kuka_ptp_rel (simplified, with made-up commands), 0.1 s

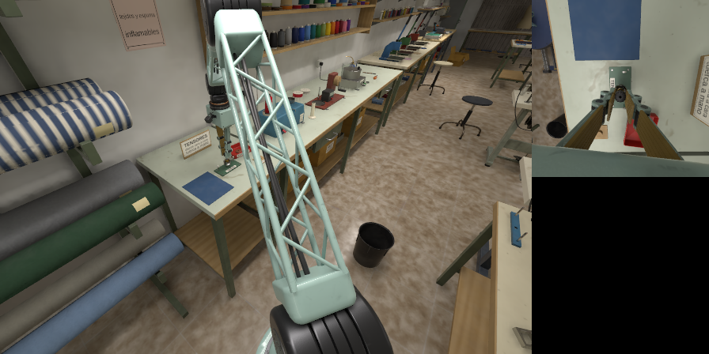R joints 33 50 78 0 52 66, 803 -506 982, 0 0 -100, 99 -16 0, 25. Torso joints 165. Camera 33 142 1607, 48 -61 -62, -79 -62 0

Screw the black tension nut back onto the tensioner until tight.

PTP_REL {A1 -0.04, A2 -0.19, A3 0.43, A4 -0.10, A5 -0.64, A6 9.02}
GRIP(15.5)
